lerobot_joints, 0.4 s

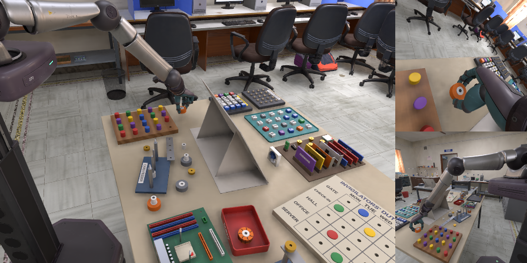R joints -50 97 -25 47 -78 -26 84, 541 465 52, 0 0 -100, 44 90 0, 36, tips 15 20 124, 24 72 125, 6 71 125, -10 40 59, -21 40 54. Torso joints 948. Camera 604 -729 749, 1 82 -57, 100 1 4
{"j1.pos": -49.6, "j2.pos": 97.1, "j3.pos": -24.8, "j4.pos": 46.9, "j5.pos": -77.8, "j6.pos": -26.5, "j7.pos": 83.9, "grip.pos": 37, "thumb_x.pos": 15.0, "thumb_y.pos": 20.4, "thumb_z.pos": 124.4, "index_x.pos": 23.6, "index_y.pos": 71.5, "index_z.pos": 125.4, "middle_x.pos": 5.9, "middle_y.pos": 70.7, "middle_z.pos": 125.3, "ring_x.pos": -9.9, "ring_y.pos": 40.2, "ring_z.pos": 59.4, "little_x.pos": -21.4, "little_y.pos": 39.9, "little_z.pos": 53.8, "t1.pos": 947.8}

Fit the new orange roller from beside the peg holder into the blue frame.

{"j1.pos": -49.6, "j2.pos": 96.6, "j3.pos": -24.9, "j4.pos": 47.4, "j5.pos": -77.9, "j6.pos": -26.7, "j7.pos": 84.0, "grip.pos": 22, "thumb_x.pos": 15.9, "thumb_y.pos": 34.6, "thumb_z.pos": 121.7, "index_x.pos": 22.6, "index_y.pos": 63.3, "index_z.pos": 123.9, "middle_x.pos": 5.5, "middle_y.pos": 63.6, "middle_z.pos": 123.4, "ring_x.pos": -9.9, "ring_y.pos": 41.3, "ring_z.pos": 56.9, "little_x.pos": -21.6, "little_y.pos": 41.7, "little_z.pos": 50.6, "t1.pos": 947.8}
